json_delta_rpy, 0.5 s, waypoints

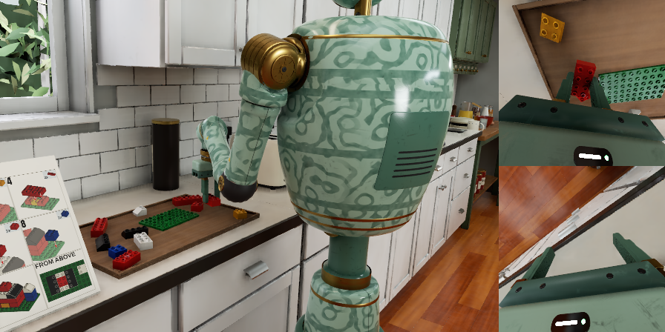R 436 -367 985, 0 0 -100, 0 100 0, 110. L 410 192 972, 1 -1 -100, -7 100 -1, 30. Base. Camera -778 763 1374, 84 -50 -22, -50 -86 4

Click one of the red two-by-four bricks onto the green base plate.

{"right": {"position": {"x": 0.2, "y": 0.6, "z": -0.6}, "rotation": {"roll": -0.1, "pitch": 0.0, "yaw": 0.0}}, "left": {"position": {"x": 10.9, "y": 102.4, "z": -2.0}, "rotation": {"roll": 0.2, "pitch": 0.5, "yaw": 20.2}, "grip": 0.00}, "base": {"forward": 0.2, "left": -0.4, "turn_left": 0.0}}
